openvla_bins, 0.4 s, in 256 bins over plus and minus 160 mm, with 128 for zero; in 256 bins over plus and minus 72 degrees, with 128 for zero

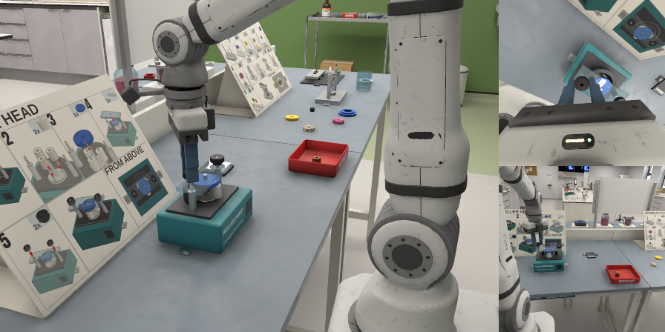R -103 9 845, 1 92 40, -30 -38 88, 27. Camera 484, -1 -92 -39

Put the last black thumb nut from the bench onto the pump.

128 134 131 129 185 152 0
